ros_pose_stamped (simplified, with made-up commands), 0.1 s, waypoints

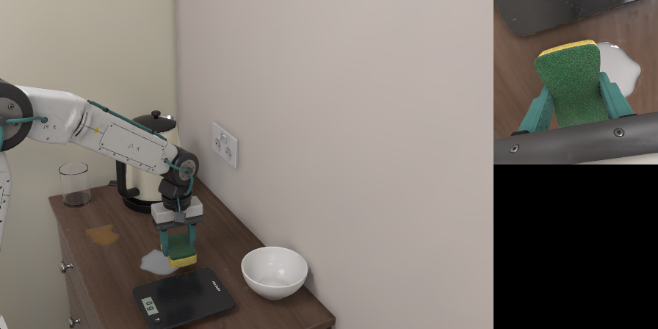R 726 61 44, 0 0 -100, -98 19 0, 52. Camera 231 -874 780, 54 72 -44, 81 -58 3
pose: {position: {x: 0.7262, y: 0.0611, z: 0.0438}, orientation: {x: -0.635, y: 0.772, z: 0.000, w: 0.000}}
gripper: {position: 0.0525}

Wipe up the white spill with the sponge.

pose: {position: {x: 0.7242, y: 0.0614, z: 0.0425}, orientation: {x: -0.636, y: 0.772, z: 0.000, w: 0.002}}
gripper: {position: 0.0500}
